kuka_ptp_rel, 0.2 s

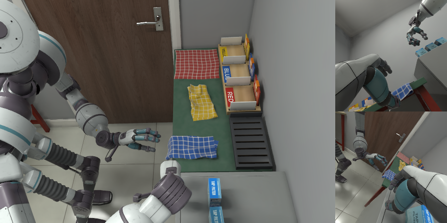R joints 78 59 -40 112 103 -83 -45, 613 -240 191, 1 0 -100, 0 100 0, 36, tips 21 30 153, 30 86 154, 6 86 155. L joints 14 31 -45 123 -106 -47 108, 514 36 24, 95 -13 -30, -30 4 -95, 84, tips 22 -6 154, 30 -110 155, 6 -110 155. Torso joints 425. Base. Camera 689 -648 1125, -8 62 -78, 100 3 -8

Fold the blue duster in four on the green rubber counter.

R: GRIP(36.1)
L: PTP_REL {A1 1.00, A2 -0.42, A3 -1.59, A4 -3.40, A5 -5.71, A6 -4.31, A7 4.51}
